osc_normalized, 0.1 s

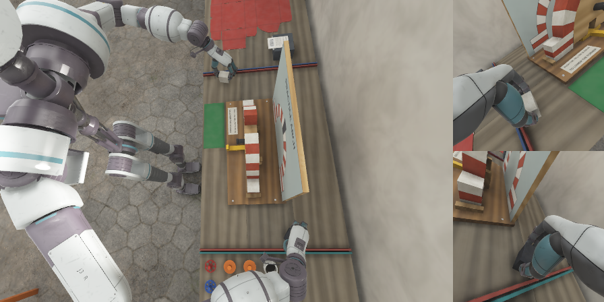R 720 -414 71, 1 0 -100, 55 83 0, 49, tips 22 21 153, 30 89 154, 6 90 154. L 448 413 71, -3 -12 -99, -96 27 0, 48, tips 22 -20 154, 30 -89 155, 5 -89 155. Base. Camera 557 -330 1024, -10 30 -95, 99 -2 -11

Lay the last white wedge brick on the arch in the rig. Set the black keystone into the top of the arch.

[0.000, 0.000, 0.000, 0.000, 0.000, 0.000, 0.43, 0.000, 0.000, 0.000, 0.000, 0.000, 0.000, 0.000, 0.000, 0.000, 0.032, -0.092, 0.100, -0.006, 0.014, 0.022, 0.43, 0.000, 0.000, 0.000, 0.000, 0.000, 0.000, 0.000, 0.000, 0.000, 0.000, 0.000, 0.000]
